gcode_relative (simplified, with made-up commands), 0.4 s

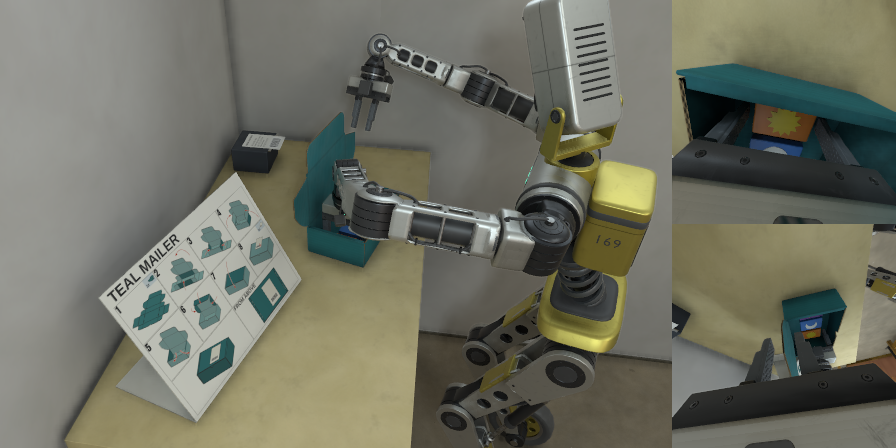R 582 -190 197, 0 50 -87, -100 -3 -1, 30. L 497 79 17, 0 0 -100, 100 3 0, 91. Base. Camera 23 1106 960, 35 -71 -62, -90 -44 0

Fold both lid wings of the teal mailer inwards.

T2 G91 G1 X0.3 Y0.5 Z64.8
